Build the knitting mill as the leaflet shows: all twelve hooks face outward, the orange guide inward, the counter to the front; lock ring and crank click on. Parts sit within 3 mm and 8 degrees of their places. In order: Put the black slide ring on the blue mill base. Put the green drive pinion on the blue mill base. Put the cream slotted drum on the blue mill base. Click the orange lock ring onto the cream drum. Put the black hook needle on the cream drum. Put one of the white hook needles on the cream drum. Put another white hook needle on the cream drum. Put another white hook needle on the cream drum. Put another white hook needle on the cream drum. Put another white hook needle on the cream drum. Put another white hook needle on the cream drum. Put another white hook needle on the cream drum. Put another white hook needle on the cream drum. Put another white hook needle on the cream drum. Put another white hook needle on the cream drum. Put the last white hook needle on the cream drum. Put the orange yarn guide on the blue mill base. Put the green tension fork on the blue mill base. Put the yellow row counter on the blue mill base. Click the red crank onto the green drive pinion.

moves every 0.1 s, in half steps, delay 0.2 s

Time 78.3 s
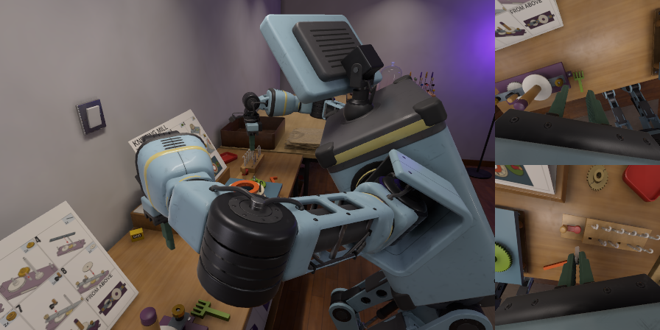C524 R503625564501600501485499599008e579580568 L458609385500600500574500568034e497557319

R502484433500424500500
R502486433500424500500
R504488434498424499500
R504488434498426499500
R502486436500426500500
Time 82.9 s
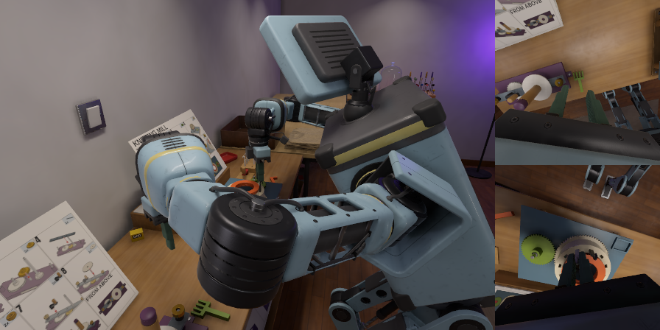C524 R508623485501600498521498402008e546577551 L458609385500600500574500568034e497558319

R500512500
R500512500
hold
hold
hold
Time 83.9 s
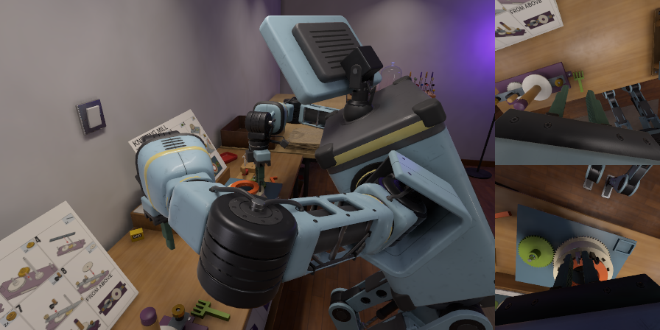C524 R508626485501600498521498402018e546579551 L458609385500600500574500568034e497558319

R500462500
R498444518500502500500
R493442545500506500500e526470519
R488462575500512500500e545480533
R485492596500516500500e557498540
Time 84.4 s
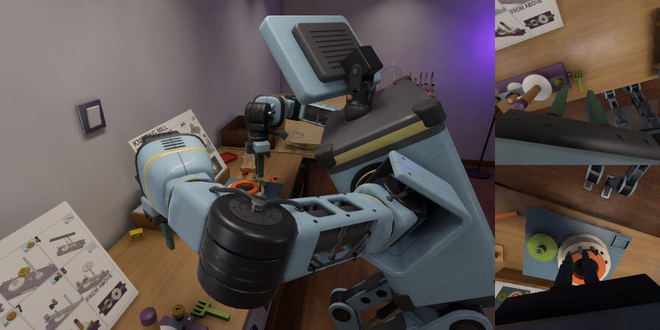C524 R507617488501600498519498402018e547576552 L458609385500600500574500568034e497558319

R483516607503516499500
R481524610503518499500
R482526609502518501500
R483528607502518501500
R484528608503516499500
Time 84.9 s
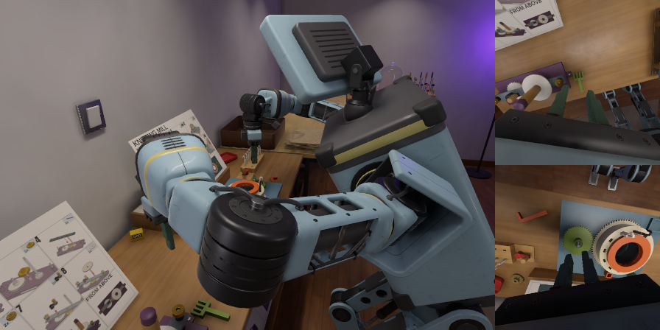C524 R503618514501600499504498400018e561576561 L458609385500600500574500568034e497557319

R482528609503516499500
R482528609502518501500e530504512
R482528609502518501500
R483526607502518501500
R483530607503518499500
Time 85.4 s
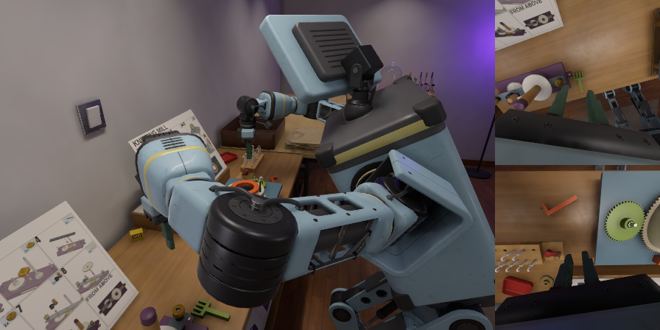C524 R499625544501600499488499401018e571579566 L458609385500600500574500568034e497557319

R482528604502516501500
R484526598502514501500
R485522585502514501500
R488518565503512499500
R492510540
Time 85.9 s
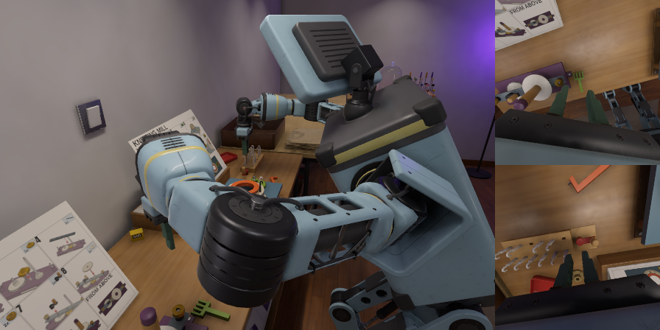C524 R496633572501600499473500404018e572582566 L458609385500600500574500568034e497557319

R495504516502502501500
hold
hold
hold
hold
R501514498
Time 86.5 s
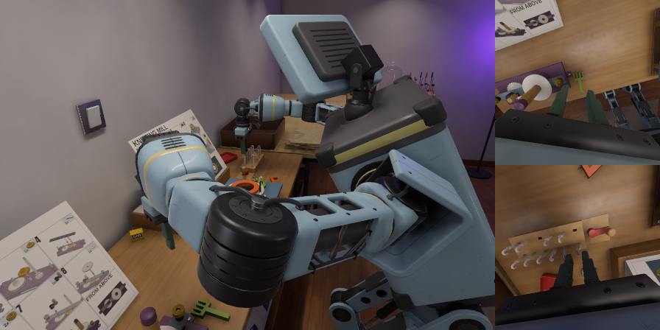C524 R494635579501600500469501405018e569583565 L458609385500600500574500568034e497557319

R502528497
R502538497498500499500
R501538498
R498534499
R500526500
R500514500
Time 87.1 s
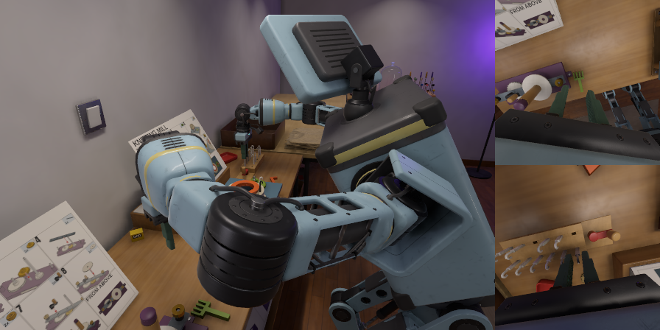C524 R495642578502600500469500405018e569585565 L458609385500600500574500568034e497557319

hold
hold
R500500500500500500494
hold
R500500500500500500496
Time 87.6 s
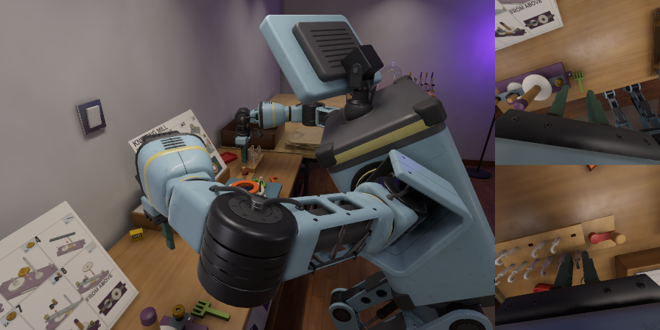C524 R495645578502600500469500405018e569587564 L458609385500600500574500568034e497557319

hold
R500500500500500500497
hold
R500496500
R500474500
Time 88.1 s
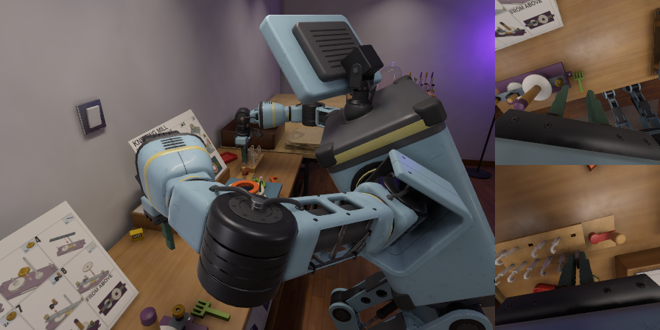C524 R495645578502600500469500405008e569587564 L458609385500600500574500568034e497557319

R501448498500502500500
R503426483500512500500e507466504
R504418463500524500500
R507428436500544500500
R508448411500560500500
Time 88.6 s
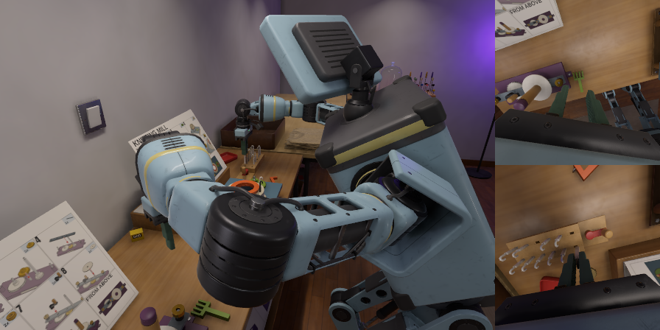C524 R495633576501600500463500407008e570583565 L458609385500600500574500568034e497557319

R511462396500570500500
R513472392498574499500
R512476390497574501500
R511478387497574501500e485486493
R511478387498574499500
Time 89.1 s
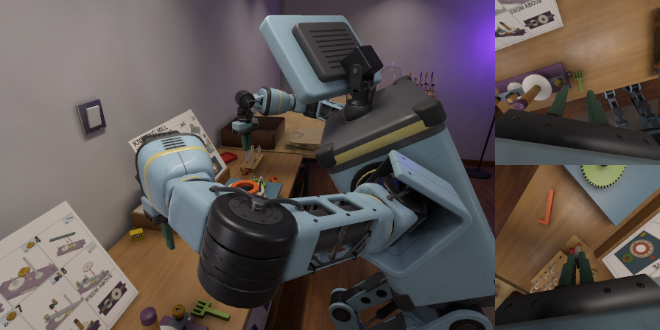C524 R497621551501600501418501443008e571578566 L458609385500600500574500568034e497557319

R512478390498574499500
R512480390498574499500
R512476390497576501500
R512476390498576499500e450476471
R513478392498574499500
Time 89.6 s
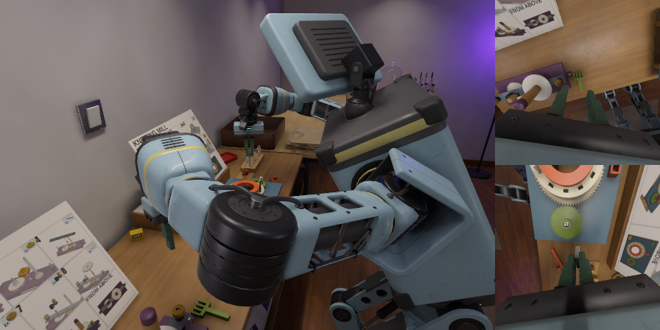C524 R500615521501600501400501509008e564575562 L458609385500600500574500568034e497557319

R512482397500570500500
R510490408499564502500
R507506429497550501500
R505518454498532499500
R502516478498516499500
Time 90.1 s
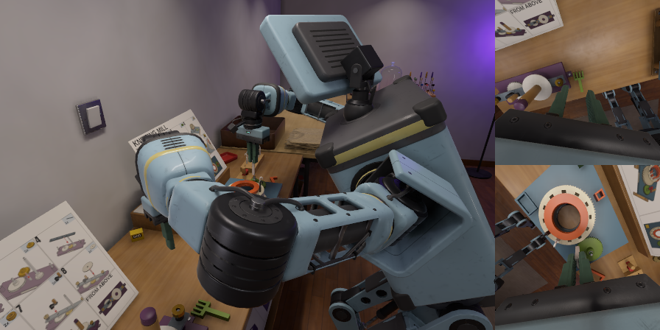C524 R503610494500600502425499566008e550569553 L458609385500600500574500568034e497557319

hold
R500500500
hold
hold
R502504504
R506506506498500499500
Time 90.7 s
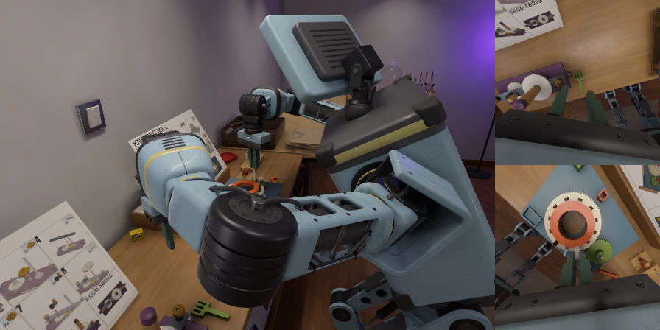C524 R503613490501600501433500574008e547570551 L458609385500600500574500568034e497557319

R505506508
R506506506498500499500
R504508505
R502510504
R502510501
